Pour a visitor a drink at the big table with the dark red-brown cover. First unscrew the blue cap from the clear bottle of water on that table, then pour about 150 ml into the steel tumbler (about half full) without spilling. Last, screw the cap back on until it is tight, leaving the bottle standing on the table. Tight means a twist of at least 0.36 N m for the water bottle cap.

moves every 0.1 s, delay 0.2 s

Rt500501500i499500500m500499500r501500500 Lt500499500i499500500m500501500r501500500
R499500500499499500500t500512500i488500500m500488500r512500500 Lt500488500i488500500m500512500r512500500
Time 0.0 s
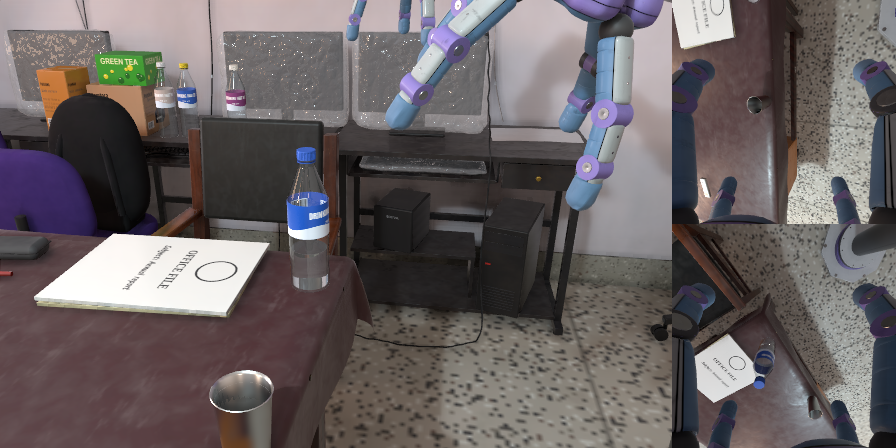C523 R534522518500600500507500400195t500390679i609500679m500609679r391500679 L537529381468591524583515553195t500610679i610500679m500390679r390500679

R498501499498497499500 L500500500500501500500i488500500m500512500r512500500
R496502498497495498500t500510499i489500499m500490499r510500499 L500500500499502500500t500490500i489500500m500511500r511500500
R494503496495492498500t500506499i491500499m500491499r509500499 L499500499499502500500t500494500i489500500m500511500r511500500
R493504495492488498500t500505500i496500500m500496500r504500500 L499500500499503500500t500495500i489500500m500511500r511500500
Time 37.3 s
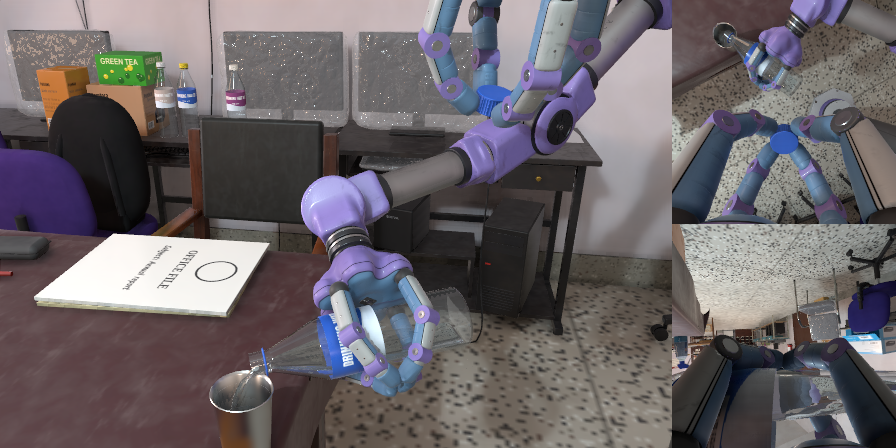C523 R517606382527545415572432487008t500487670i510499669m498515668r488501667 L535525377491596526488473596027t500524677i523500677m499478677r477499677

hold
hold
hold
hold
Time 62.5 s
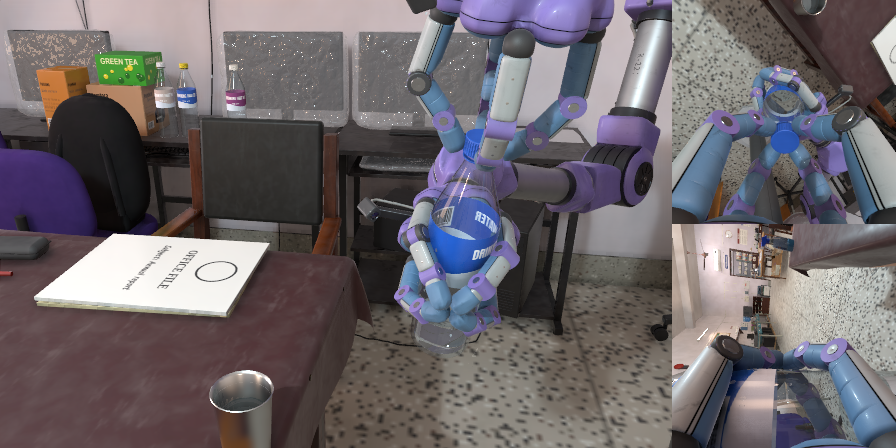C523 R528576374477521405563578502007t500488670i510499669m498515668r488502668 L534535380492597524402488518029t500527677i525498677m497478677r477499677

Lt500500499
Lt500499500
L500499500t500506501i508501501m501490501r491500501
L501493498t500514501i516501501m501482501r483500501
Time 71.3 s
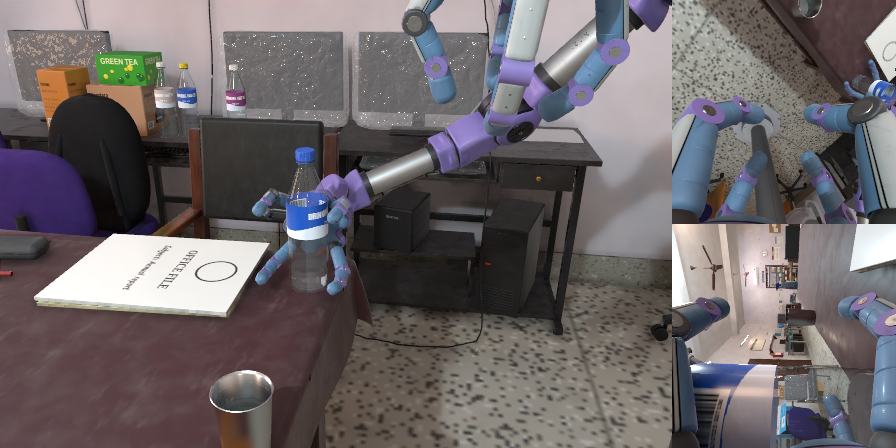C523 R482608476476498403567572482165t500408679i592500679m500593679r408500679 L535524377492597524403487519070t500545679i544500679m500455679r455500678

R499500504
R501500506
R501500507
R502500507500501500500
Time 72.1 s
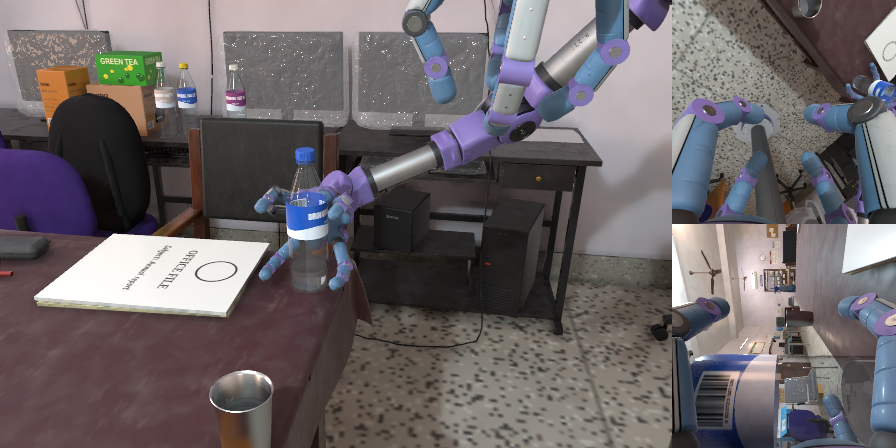C523 R483608481474499404568571481165t500408679i592500679m500593679r408500679 L536524377492597524403487519070t500545679i544500679m500455679r455500678

R503500510
R503500511
R504500515
R505500520
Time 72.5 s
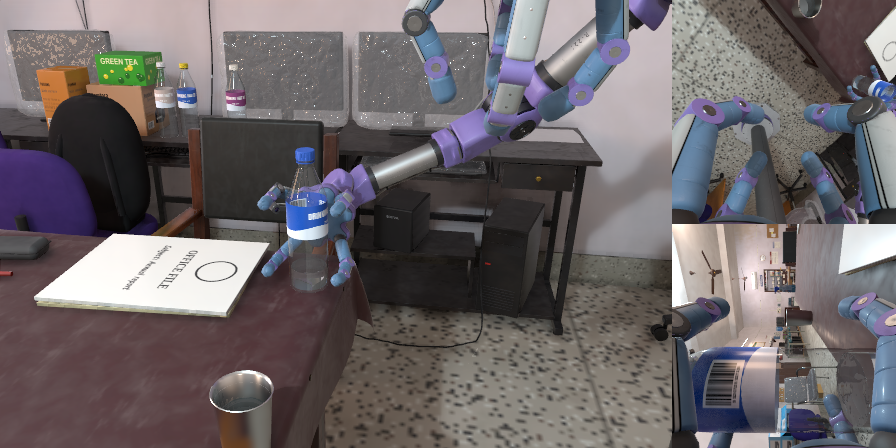C523 R484608484474499404568571481165t500408679i592500679m500593679r408500679 L535524377492597524403487519070t500545679i544500679m500455679r455500678

R507500525
R508500529
R509500532
R509500533
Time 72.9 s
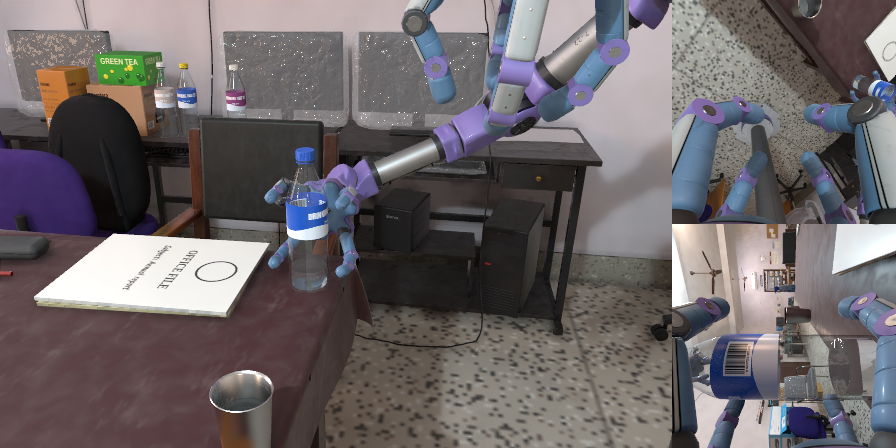C523 R486608494473499404568571481165t500408679i592500679m500593679r408500679 L535524377492597525403487519070t500545679i544500679m500455679r455500678

R509500533
R508500533
R508500530
R506500525
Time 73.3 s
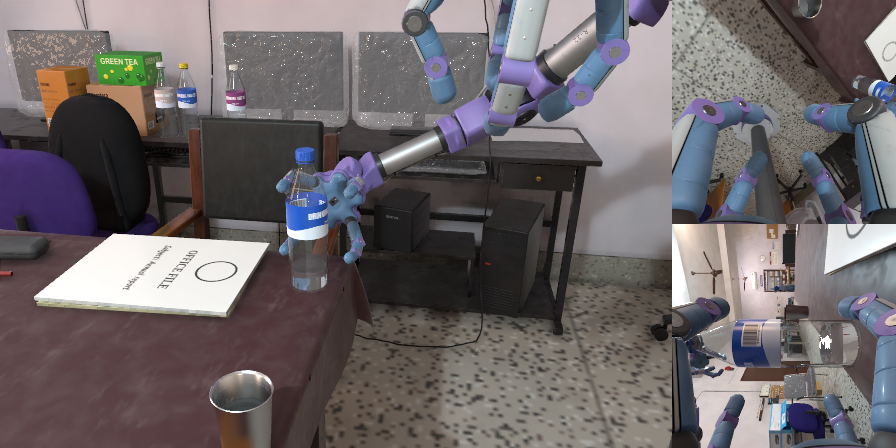C523 R490609508473500404568571481165t500408679i592500679m500593679r408500679 L535524377492597524403487519070t500545679i544500679m500455679r455500678

R505500518
R503500511
R502500505
hold
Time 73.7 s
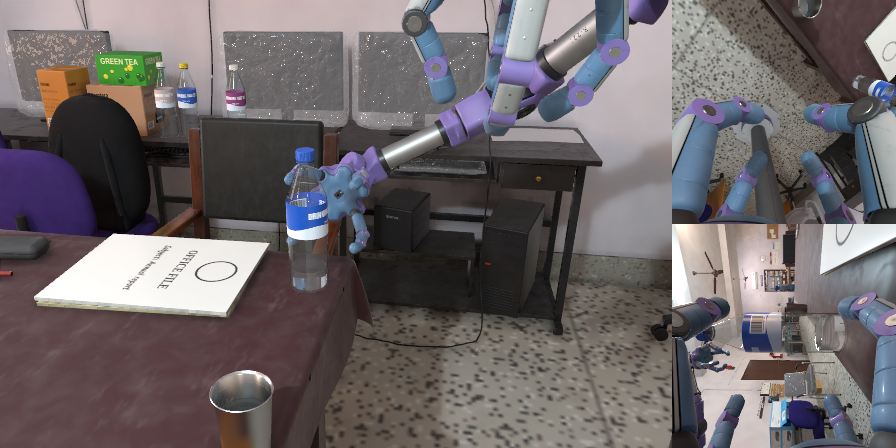C523 R492608517474499404568571481165t500408679i592500679m500593679r408500679 L535524377492597524403487519070t500545679i544500679m500455679r455500678

hold
hold
hold
hold
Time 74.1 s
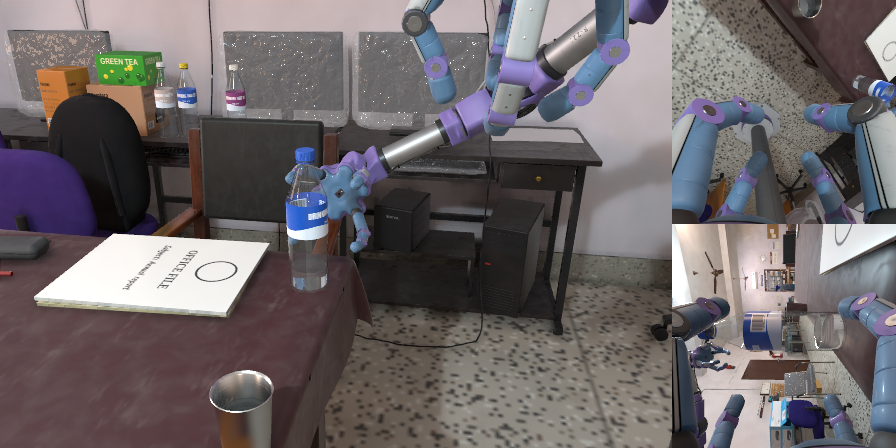C523 R493608518474499404568571481165t500408679i592500679m500593679r408500679 L535524377492597524403487519070t500545679i544500679m500455679r455500678

hold
hold
hold
hold
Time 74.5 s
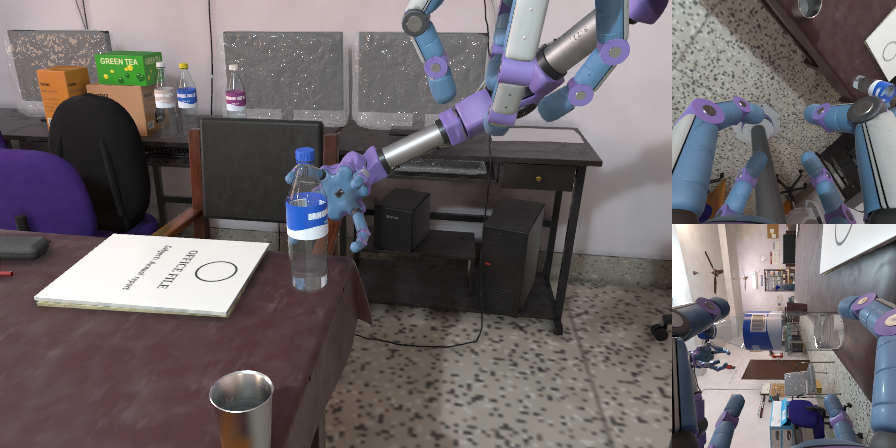C523 R493608518474499404568571481165t500408679i592500679m500593679r408500679 L535524377492597524403487519070t500545679i544500679m500455679r455500678

hold
hold
hold
hold
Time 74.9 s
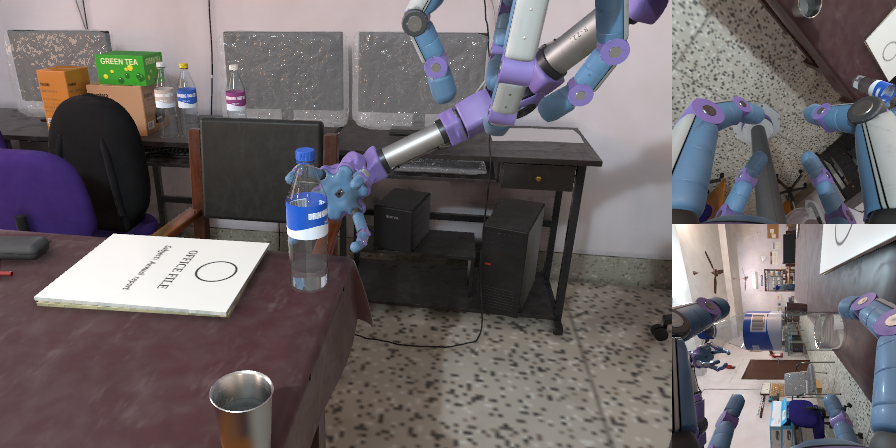C523 R493608518474499404568571481165t500408679i592500679m500593679r408500679 L535524377492597524403487519070t500545679i544500679m500455679r455500678

hold
hold
hold
hold
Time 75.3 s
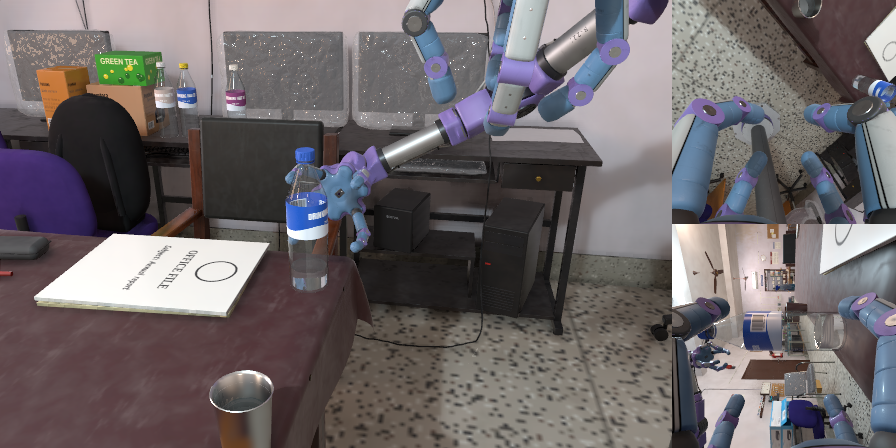C523 R493608518474499404568571481165t500408679i592500679m500593679r408500679 L535524377492597524403487519070t500545679i544500679m500455679r455500678

done
